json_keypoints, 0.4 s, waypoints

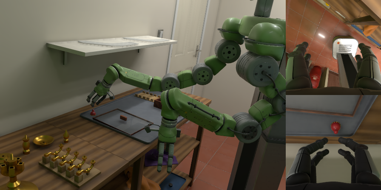R 763 -306 82, 48 -24 -85, 45 89 -1, 26, tips 18 -21 147, 18 21 147, -18 21 146, -18 -21 147. L 364 218 86, 0 0 -100, 0 -100 0, 126, tips 18 74 147, 18 -74 147, -18 -74 147, -18 74 147. Base. Camera 470 1127 657, 1 -95 -33, -99 -4 11
{"right": {"points": [705.7, -276.5, 183.9, 752.3, -326.4, 82.6, 773.0, -285.3, 82.3], "thumb": [18.2, -21.1, 146.9], "index": [18.4, 20.9, 146.5], "middle": [-18.4, 20.8, 146.4], "ring": [-18.4, -20.7, 146.7]}, "left": {"points": [363.8, 217.5, 205.5, 363.6, 144.6, 85.4, 363.6, 290.7, 85.7], "thumb": [18.4, 74.0, 146.6], "index": [18.4, -74.1, 146.5], "middle": [-18.4, -74.1, 146.5], "ring": [-18.4, 74.1, 146.5]}, "base": [0.0, 0.0, 0.000]}

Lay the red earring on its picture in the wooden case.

{"right": {"points": [715.0, -272.5, 183.5, 763.3, -321.3, 82.4, 783.2, -280.0, 82.4], "thumb": [18.2, -20.7, 147.1], "index": [18.4, 21.2, 146.6], "middle": [-18.4, 21.1, 146.5], "ring": [-18.4, -20.4, 146.8]}, "left": {"points": [363.4, 217.3, 205.7, 363.2, 144.4, 85.7, 363.2, 290.5, 85.8]}, "base": [-0.1, -0.2, 0.000]}
